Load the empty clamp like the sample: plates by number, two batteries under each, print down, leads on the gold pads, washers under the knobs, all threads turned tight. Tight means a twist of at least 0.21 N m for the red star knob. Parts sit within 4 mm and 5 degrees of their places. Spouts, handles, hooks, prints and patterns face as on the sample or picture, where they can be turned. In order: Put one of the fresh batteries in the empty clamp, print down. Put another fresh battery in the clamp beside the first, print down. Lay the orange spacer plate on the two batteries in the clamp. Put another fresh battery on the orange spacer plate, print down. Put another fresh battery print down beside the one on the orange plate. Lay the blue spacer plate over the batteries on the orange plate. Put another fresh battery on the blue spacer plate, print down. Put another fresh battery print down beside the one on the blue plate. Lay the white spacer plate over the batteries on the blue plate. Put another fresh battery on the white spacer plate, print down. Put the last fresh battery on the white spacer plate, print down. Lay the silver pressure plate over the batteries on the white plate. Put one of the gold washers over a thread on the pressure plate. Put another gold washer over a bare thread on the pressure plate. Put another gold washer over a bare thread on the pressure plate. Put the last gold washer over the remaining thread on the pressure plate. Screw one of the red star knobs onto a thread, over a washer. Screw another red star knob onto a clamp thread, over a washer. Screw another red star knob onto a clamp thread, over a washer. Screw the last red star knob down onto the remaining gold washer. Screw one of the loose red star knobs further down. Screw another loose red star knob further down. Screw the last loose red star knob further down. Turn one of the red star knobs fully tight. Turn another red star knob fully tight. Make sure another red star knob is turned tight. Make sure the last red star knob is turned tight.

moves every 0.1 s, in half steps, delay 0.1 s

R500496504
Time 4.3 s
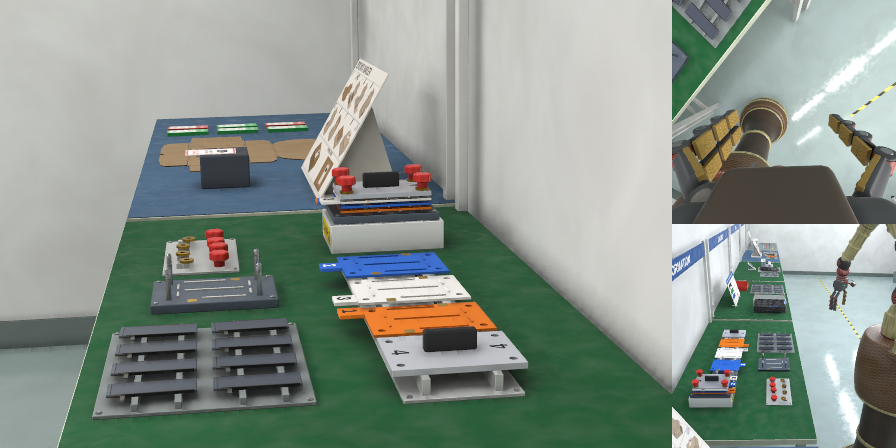C512 R360539589500600500444500417132e329392652

B502498503
B506494510
R500498500 B511487520
B517481530
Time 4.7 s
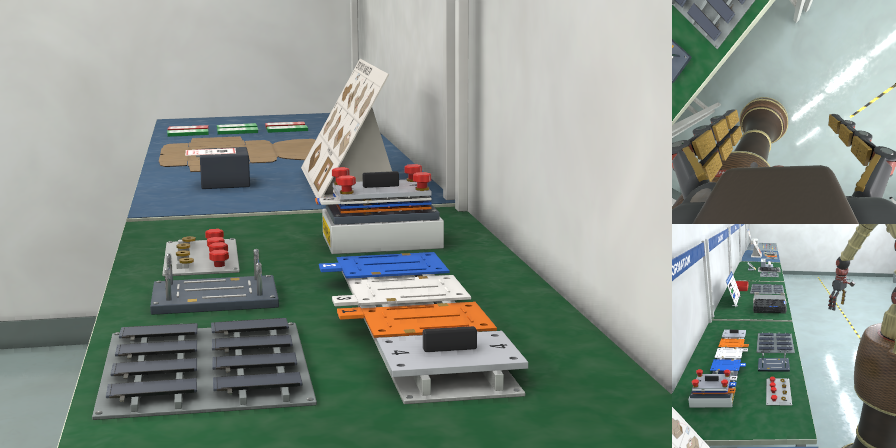C512 R362538589500600500445500416132e329392651

B524475539
B529470548
B534465556
B538461562
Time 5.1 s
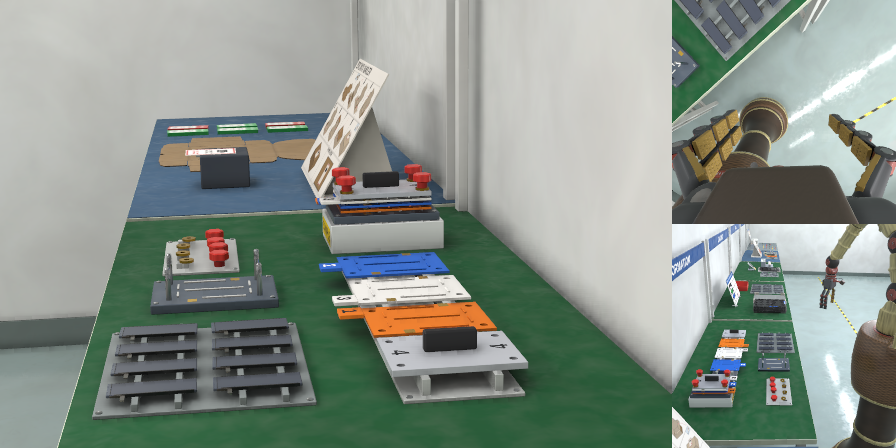C512 R379539582499600500455500410132e338393642

B541458567
B543456570
B545455573
B546455573
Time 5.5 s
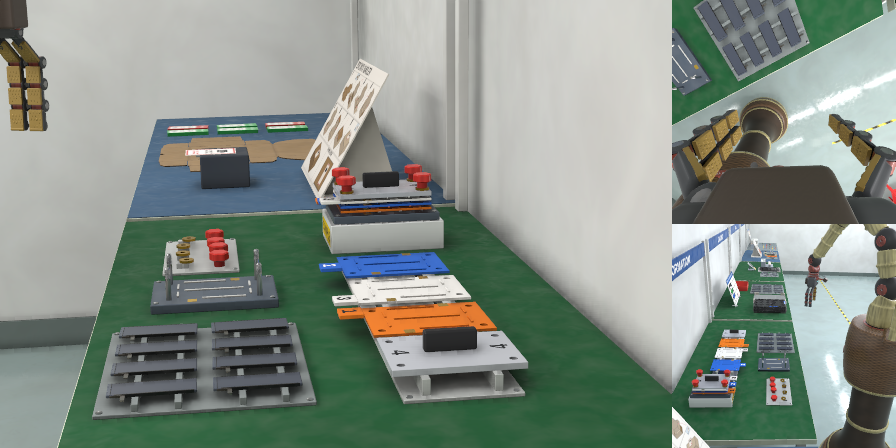C512 R406539576499600500473500404132e354393627

B545456572
B543457569
B540460566
B536463560
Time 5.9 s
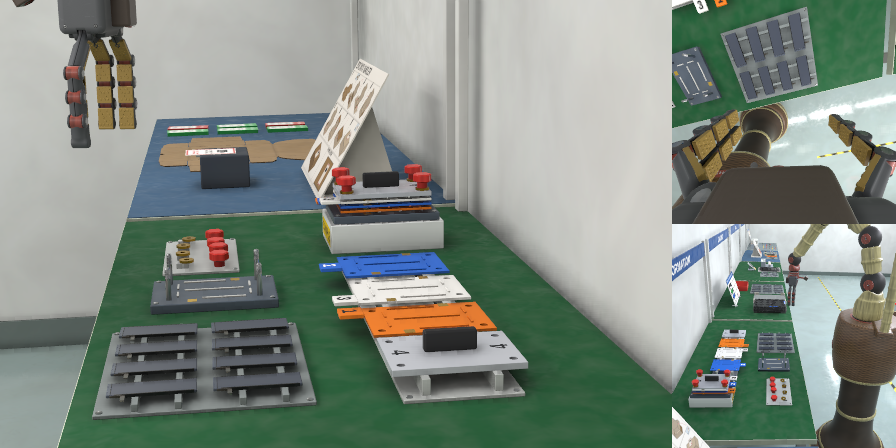C512 R436539576499600500494500400132e374393616

B532467553
B527471545
B522477537
B516483527
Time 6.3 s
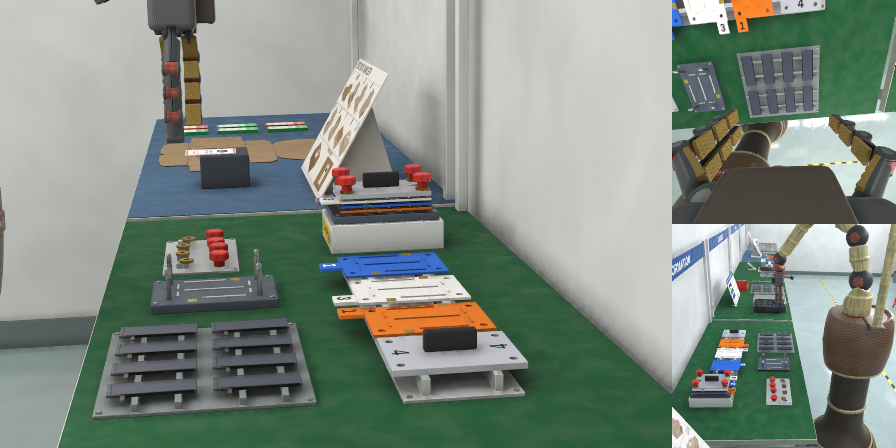C512 R457539580499600500508500400132e391392610

B510489517
hold
hold
hold
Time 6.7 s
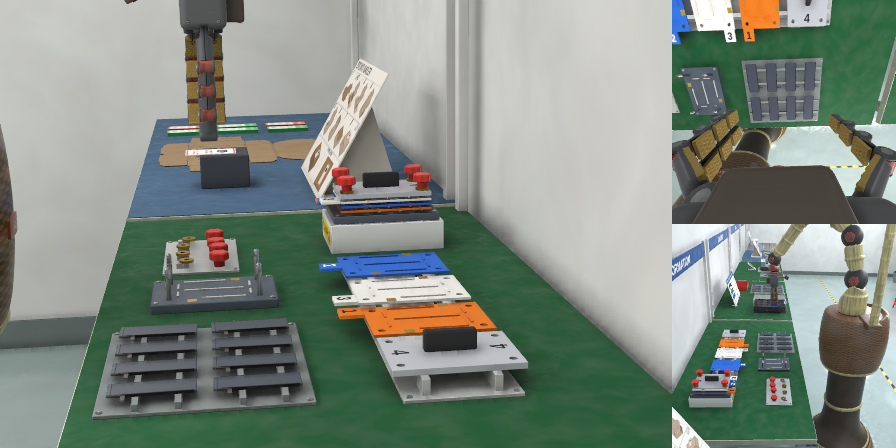C512 R463539581499600500512500401132e397392608

hold
hold
hold
hold
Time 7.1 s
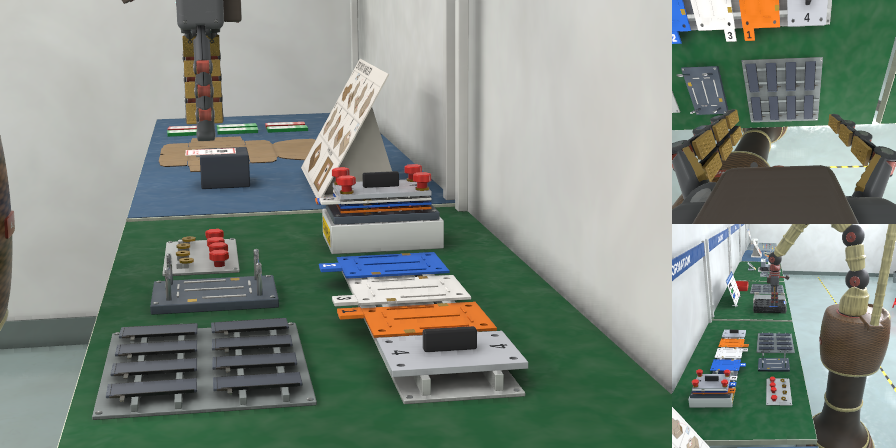C512 R463539581499600500512500401132e397393608

hold
hold
hold
hold
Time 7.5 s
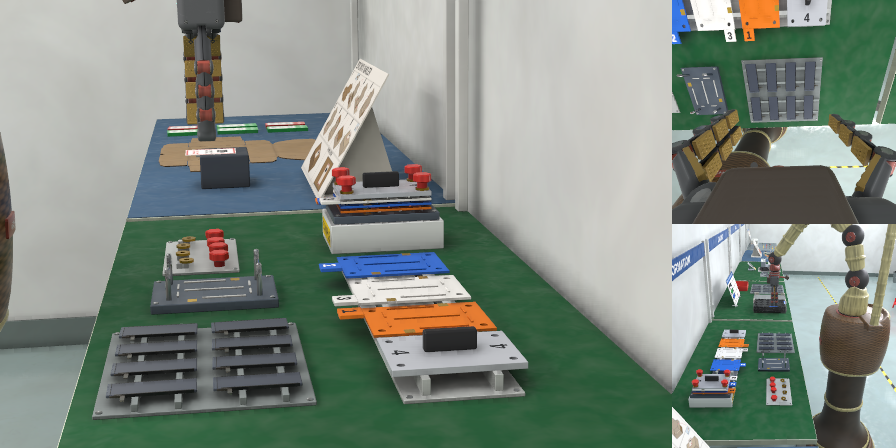C512 R463539581500600500512500401132e397393608

hold
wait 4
R496494504
R496492504
R496494504
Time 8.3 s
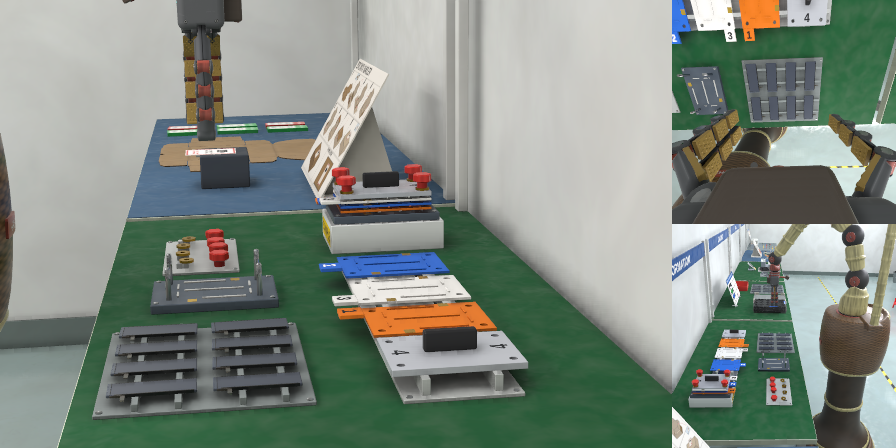C512 R463538581499600500512500401132e397392608

hold
hold
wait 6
R498496502500506500460
R498496502500516500460
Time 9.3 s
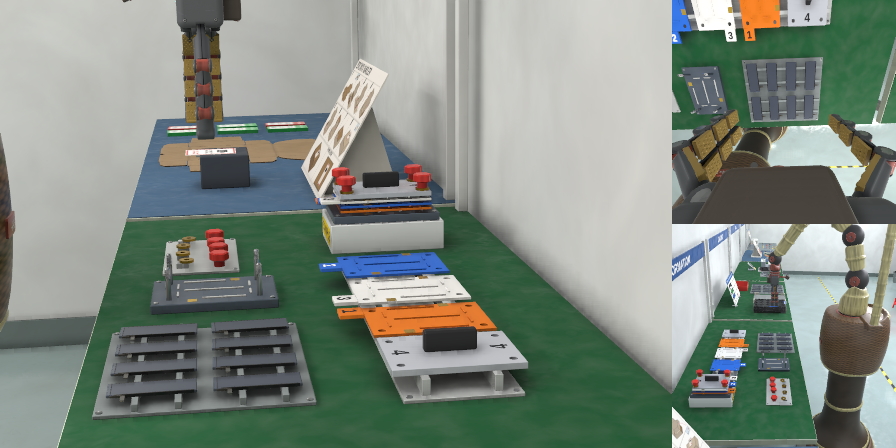C512 R463538582499600500512500401132e397392608

R500496506500540500460
R501498510500562500500
R503498516500580500460
R504502522500590500460
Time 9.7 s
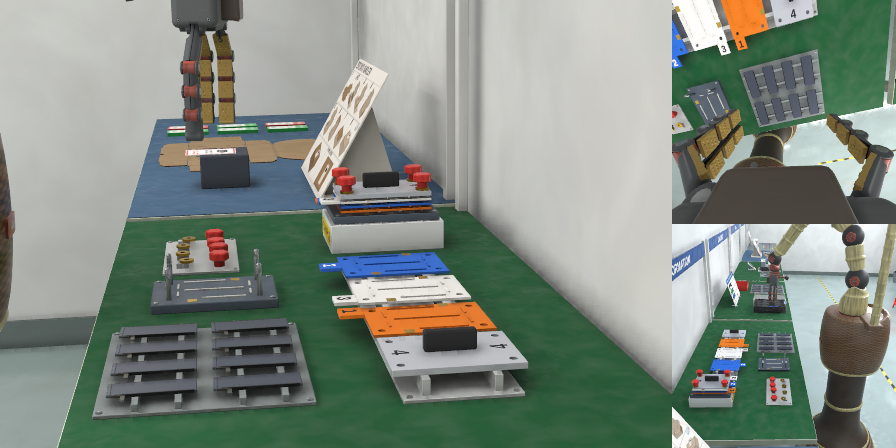C512 R463538582499600500486500401125e397392609

R508516531500596500460
R511534537500596500460
R513558541500596500460
R517574543500596500461
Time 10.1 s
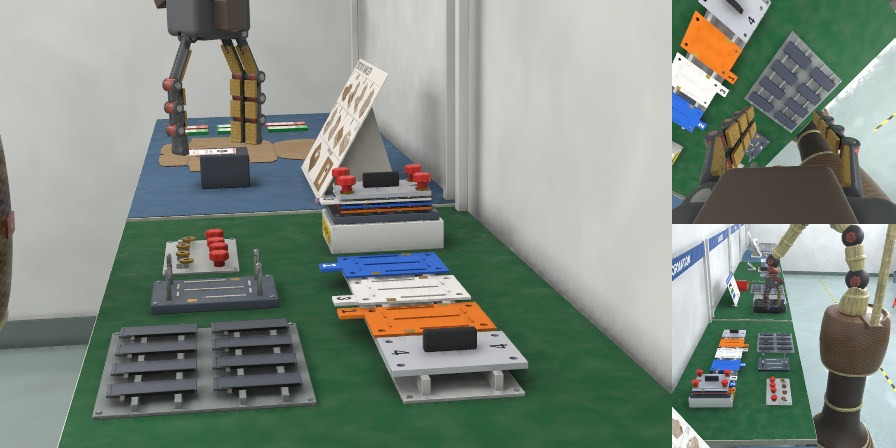C512 R465542588499600500428499431090e401394610

R515588549500596500500
R515590549500596498500
R515588549500596498500
R515588547500596498500
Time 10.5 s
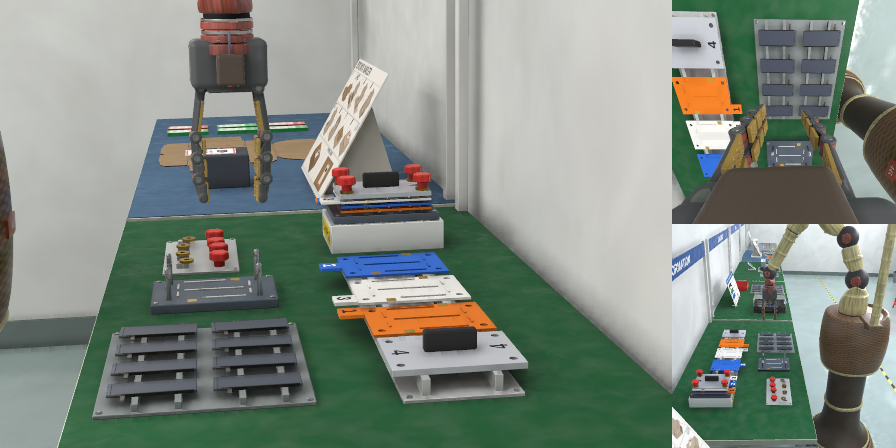C512 R469560597499600500400499492053e412404612

R515588545500596498500
R513590541500596498500
R512588535500598496500
R506588528500596498500
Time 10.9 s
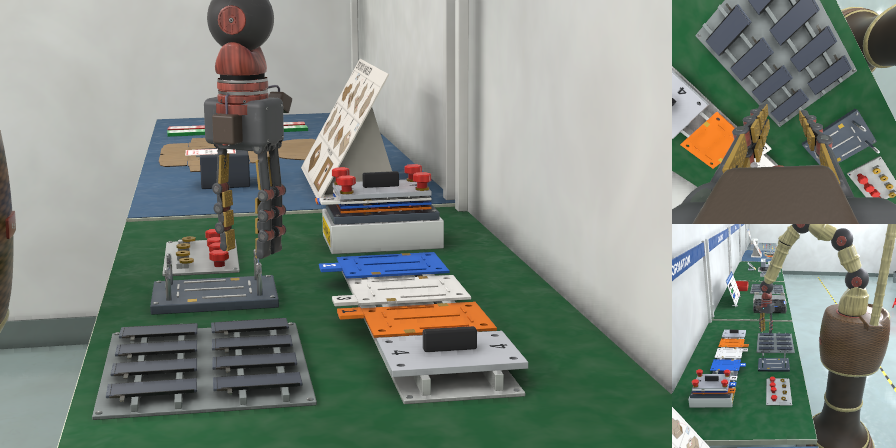C512 R473578606499600500418499557051e425417615

R505580520500592498500
R503568514500584498500
R501544508500564498500
R498522504500540498500
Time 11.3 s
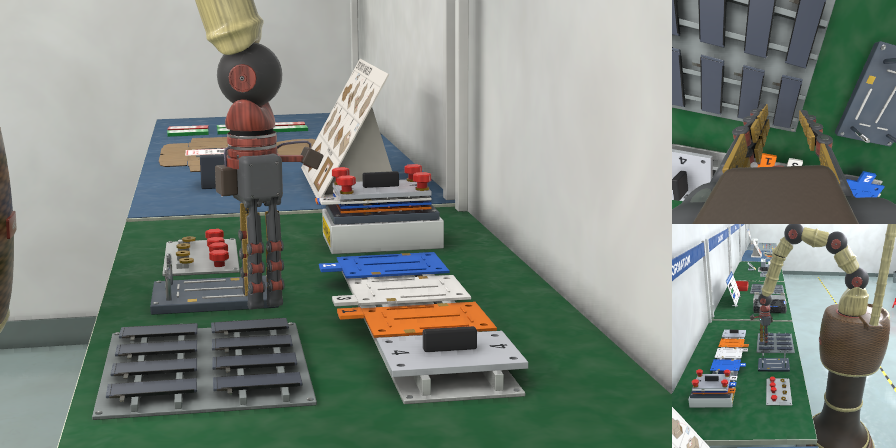C512 R475596611499600500469500595051e433431616

R500504502500518496500
hold
hold
hold
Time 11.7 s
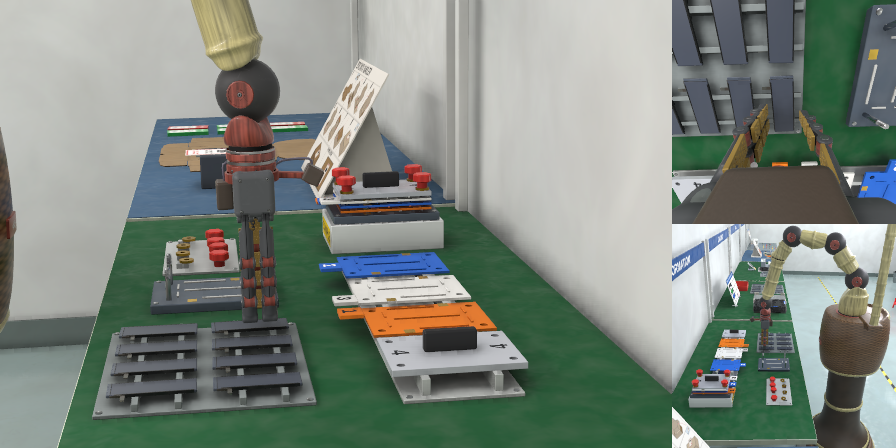C512 R474599612501600500487500599051e435433617

hold
hold
R498496498
hold
hold
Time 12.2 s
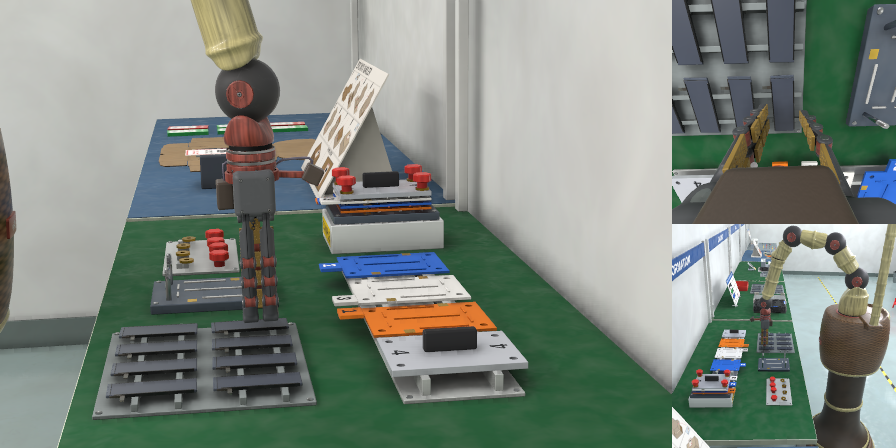C512 R475599611501600500487500599051e435433616

R500498500
hold
hold
hold
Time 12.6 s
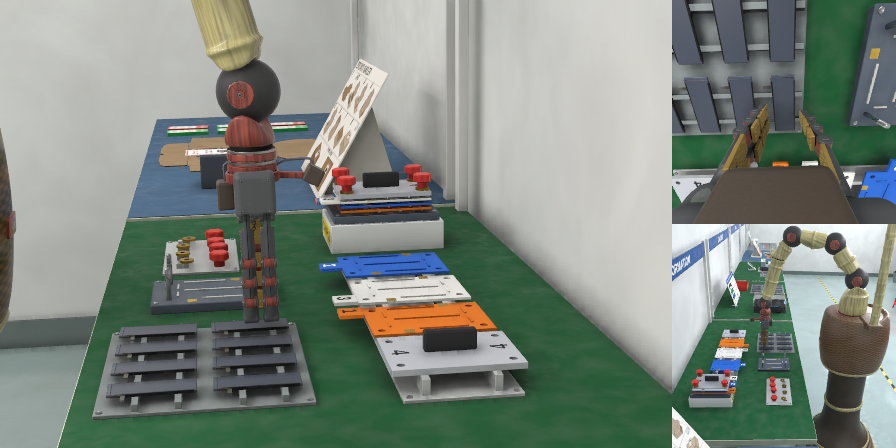C512 R475599611501600500487500599051e435433616

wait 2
R498506500
R498514500
R496518500
R498514502
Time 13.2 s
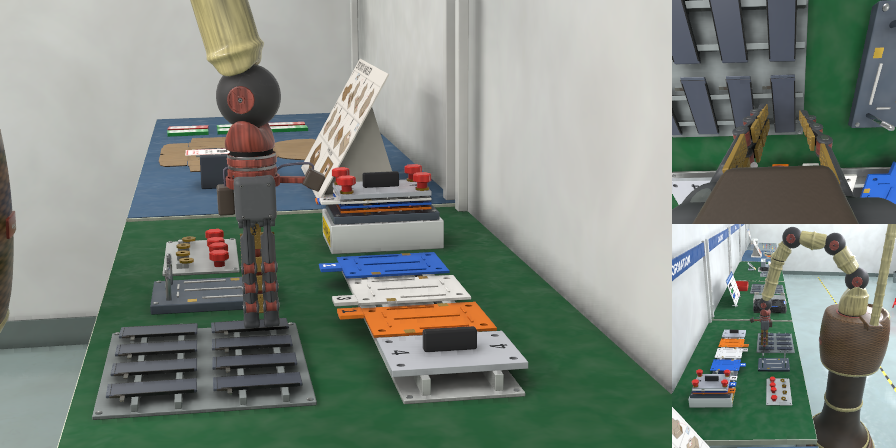C512 R475601611501600500487500599051e435435616

R496510502
R498504500
hold
hold
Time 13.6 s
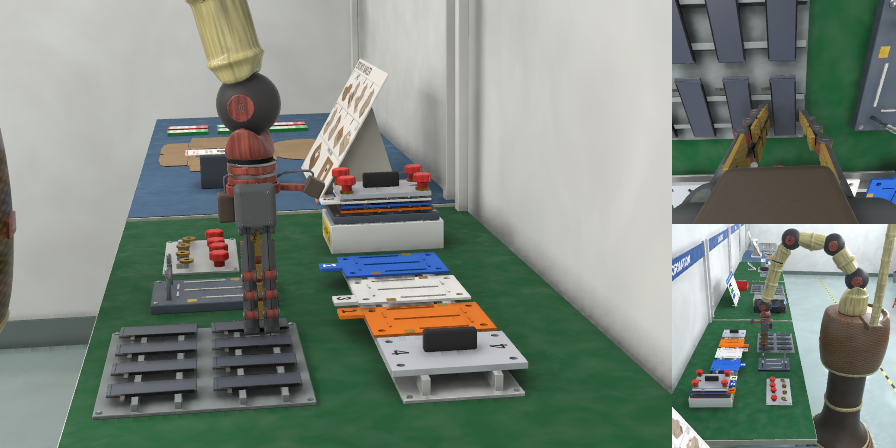C512 R475603611501600500487500599051e436437616

hold
R498500502500500502480
hold
hold
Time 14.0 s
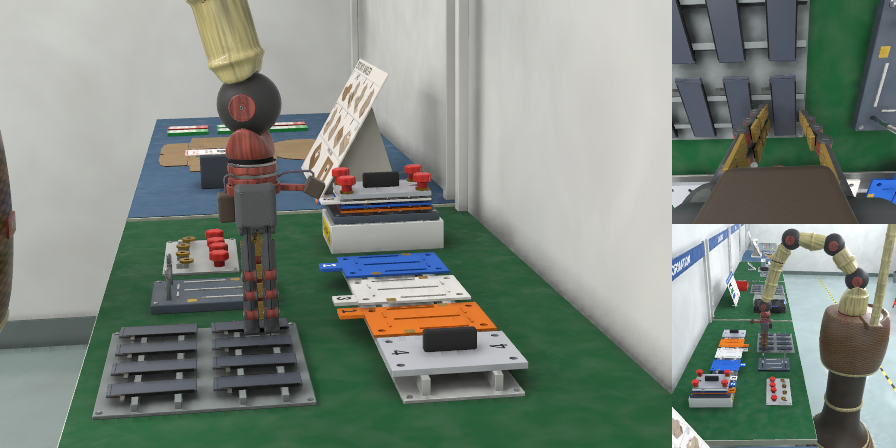C512 R475603611501600500487500599051e436437616

hold
hold
hold
hold
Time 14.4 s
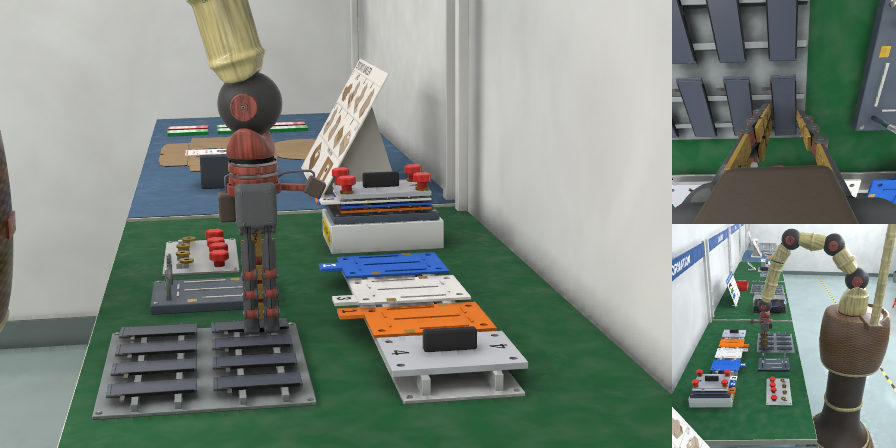C512 R475603611501600500487501599039e437437616

hold
hold
R496500502502500500492
hold
hold
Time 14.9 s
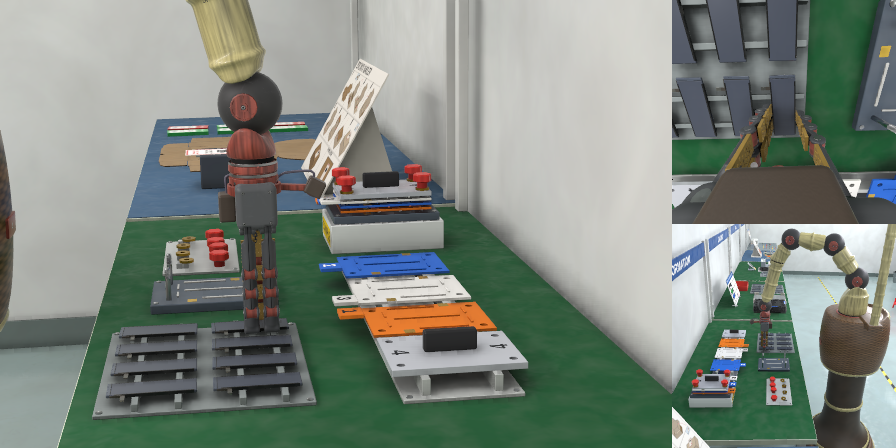C512 R475603611501600500487500599038e437437616

hold
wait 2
R496492502
R496478502500498500500
R498450502500492500500
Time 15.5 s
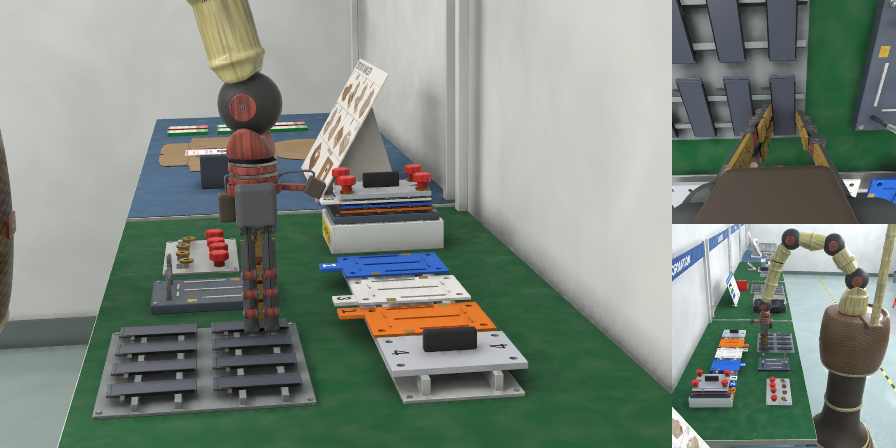C512 R475603611500600500487500599037e436437616

R496428506500480500500
R491430515502454500500
R486448527502430502500
R481472541502412502500
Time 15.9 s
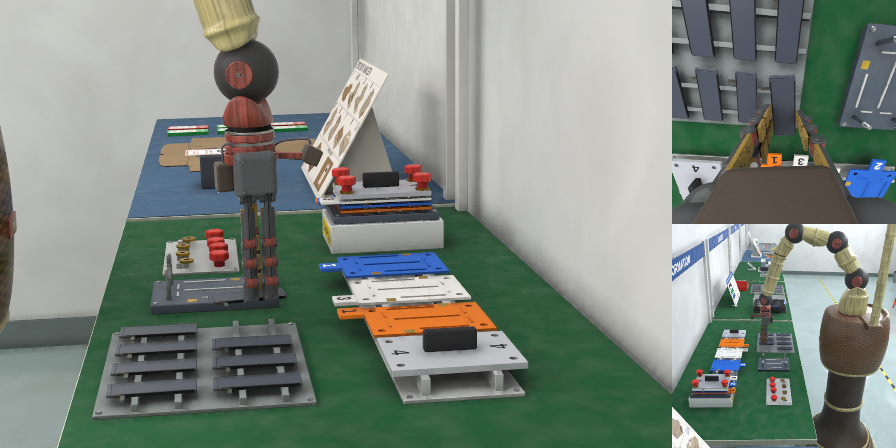C512 R474592613501600501471500596037e431427618

R476488552502402502500
R470496562502400502500
R465498566504400502500
R463498568504400500500
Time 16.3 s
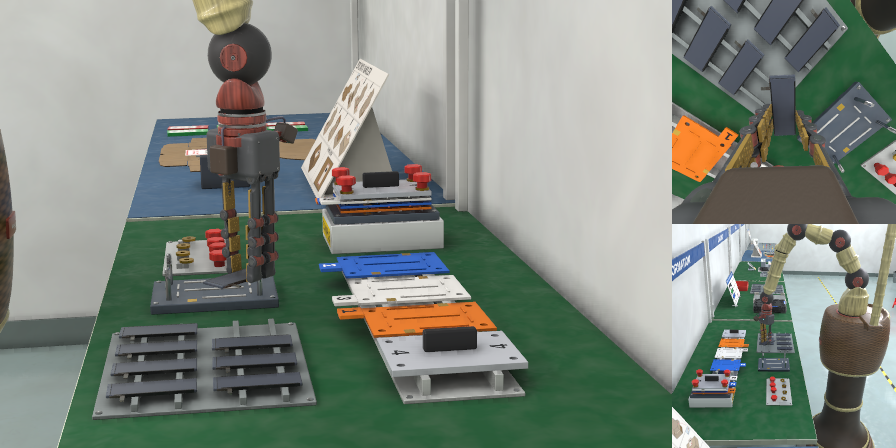C512 R470588623499600501418498557037e429423624

R465496568506400500500
R465496568506400500500
R465496568506400500500
R465498568506400500500
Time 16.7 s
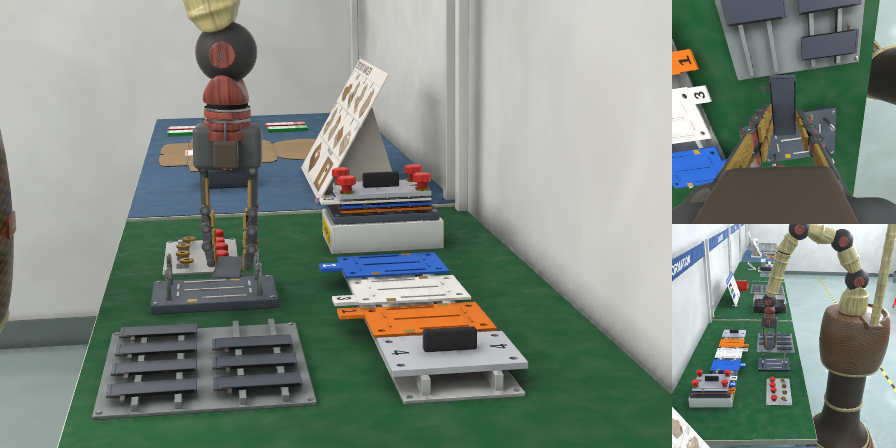C512 R463588637497600502401497490037e427422633

R465496566506400500500
R465498566508400501500
R469496564508400499500
R472498556508400499500
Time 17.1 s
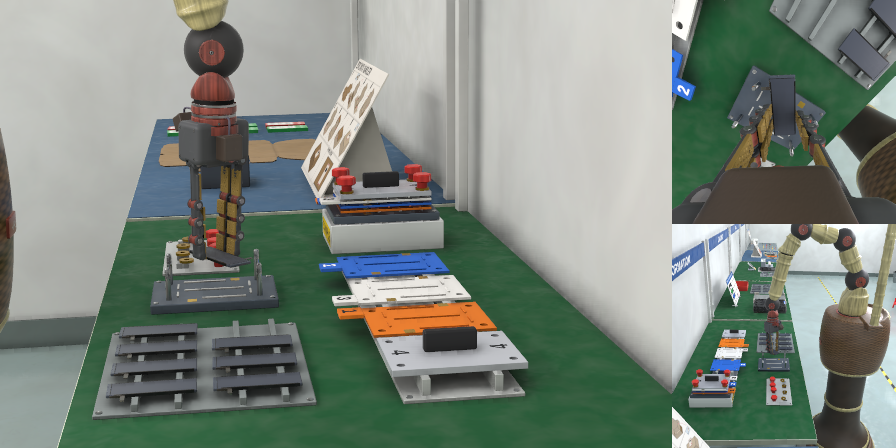C512 R456588651494600503432498427037e424421643

R477496544508402499500
R482502531508416501500
R489510519506434498500
R493530508504460498500
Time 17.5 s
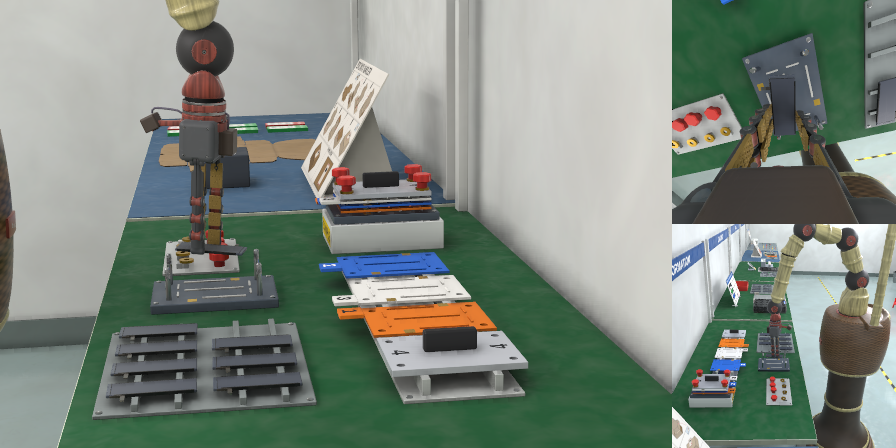C512 R451589661493600504493503400037e421422649

R496546502502482498500
R498548498
R498536498
R498516498
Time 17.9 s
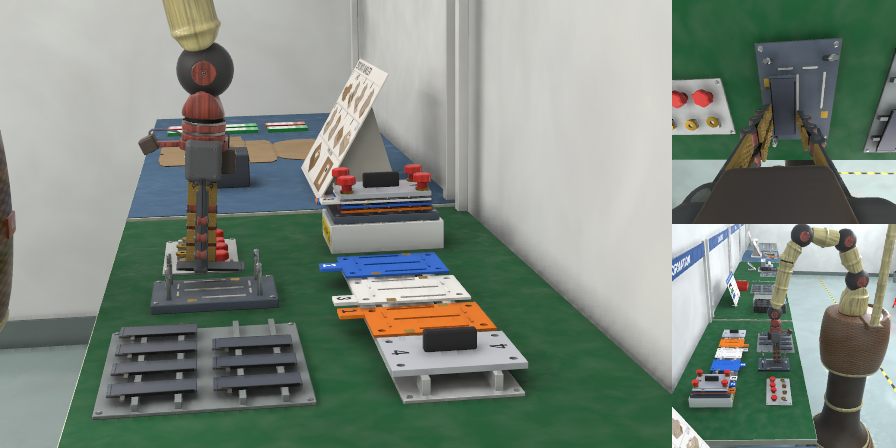C512 R450597663492600504511505401037e424429651

hold
R496496498
hold
hold
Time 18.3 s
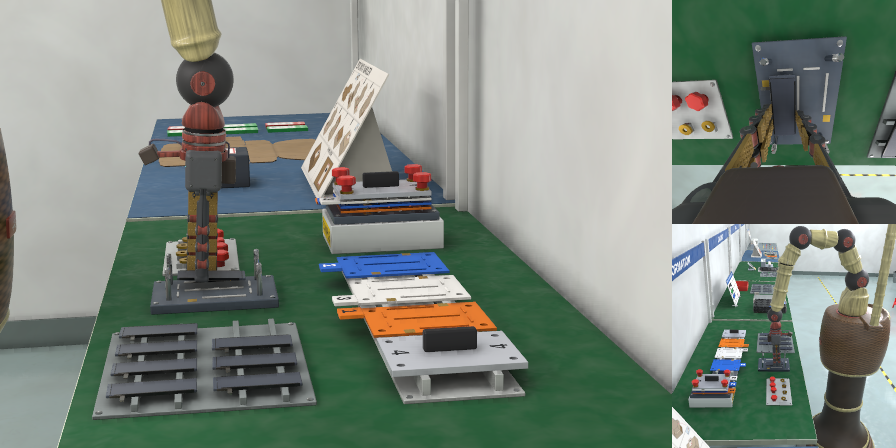C512 R450600663493600504511505401037e425431651

hold
hold
R498498496
hold
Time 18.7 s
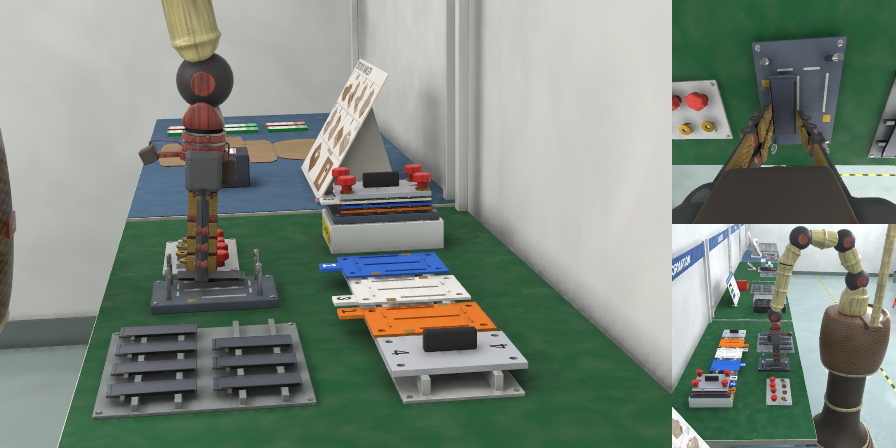C512 R450600663493600504511505401037e425431651

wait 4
R498496498
hold
hold
R502504498
R504510498
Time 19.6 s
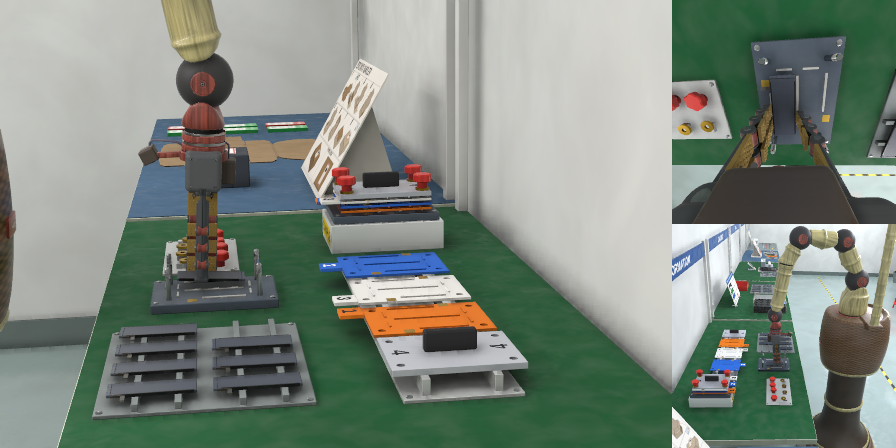C512 R450600662493600504511505401037e425431651

R502510498
R500504498500498500500
R502500496
R502498496500500500510
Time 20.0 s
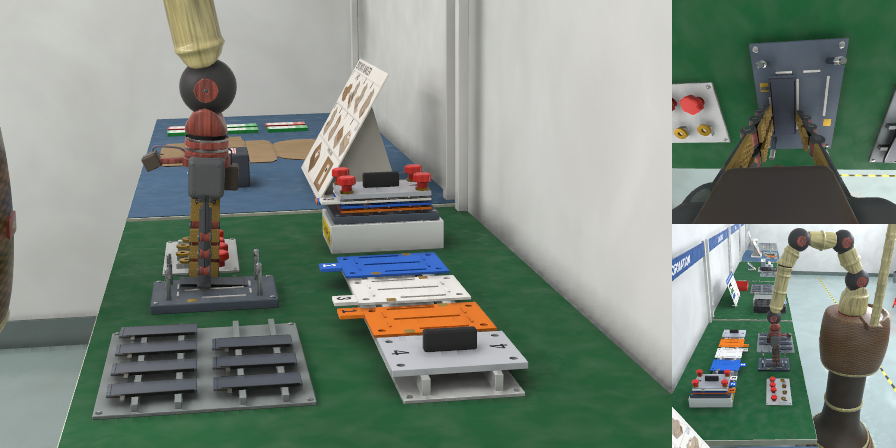C512 R451602662492600504512505401037e426433651

R502498496500500500507
hold
hold
hold
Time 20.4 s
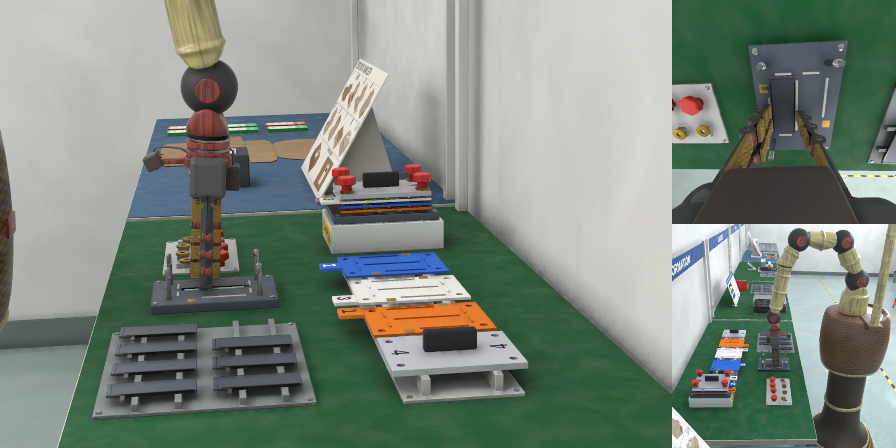C512 R452602662493600504512505401042e427434651

R498496498
hold
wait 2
R498488498
R498476498502500500506
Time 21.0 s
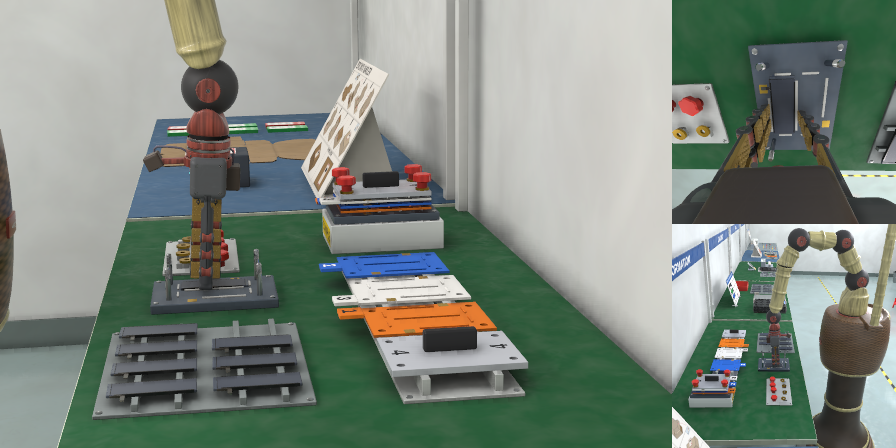C512 R452602662492600504512505401045e427434651

R500454498
R498438498
R496442494
R493458483
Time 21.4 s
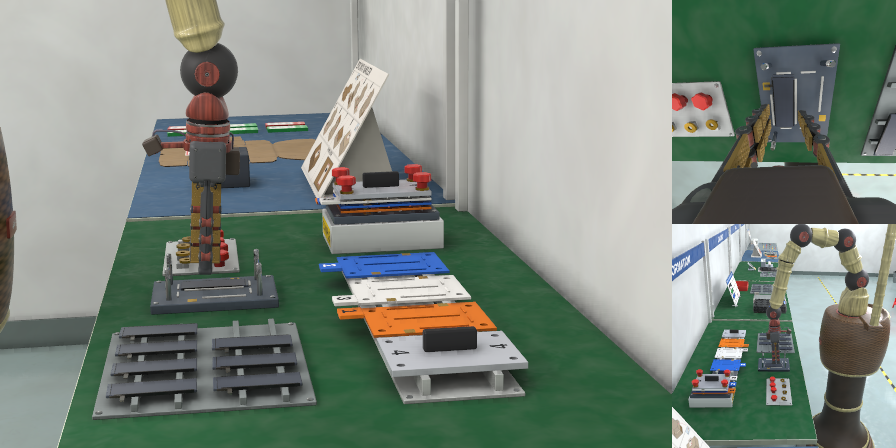C512 R452594662493600504512505401048e423427650

R489480459498502500500
R483492435
R474498410498500498500
R471496396498500496500
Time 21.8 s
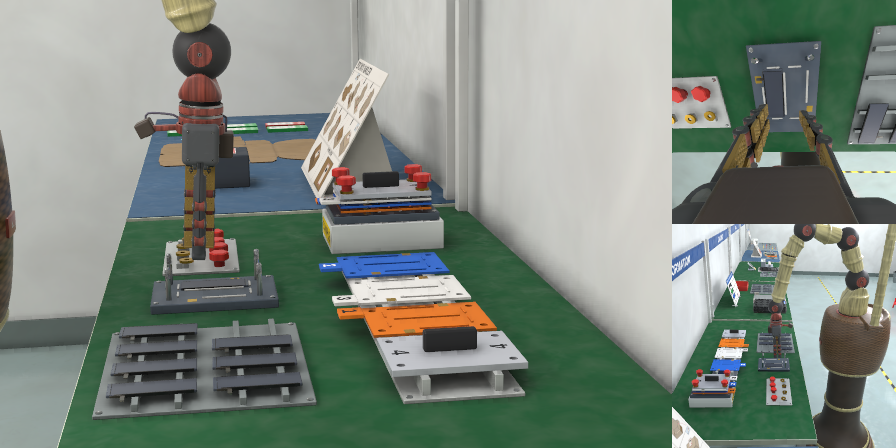C512 R450589655493600504511505401051e420422644

R468496389496502496500
R466498389494502496500
R468504389494500494500
R468512391
